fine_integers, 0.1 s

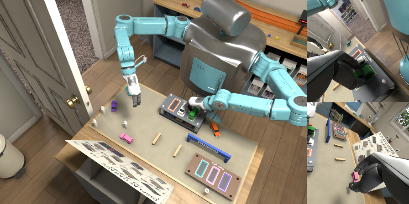R 542 -169 1051, 0 0 -100, 62 78 0, 34, tips 15 22 124, 21 71 125, 4 72 125. L 367 65 961, 0 0 -100, -10 99 0, 22, tips 15 -28 124, 21 -66 125, 4 -66 125. Base. Camera 1009 279 1910, -48 -35 -81, -62 79 2
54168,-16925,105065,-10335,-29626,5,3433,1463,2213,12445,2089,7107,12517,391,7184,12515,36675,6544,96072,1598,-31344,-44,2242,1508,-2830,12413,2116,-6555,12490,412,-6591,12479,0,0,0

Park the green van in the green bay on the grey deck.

54168,-16933,105093,-10334,-29627,5,3361,1461,2224,12445,2086,7113,12515,395,7236,12532,36775,6563,95772,1590,-31352,-49,782,1610,-3429,12259,2098,-6136,12387,416,-6361,12399,4,-7,-2
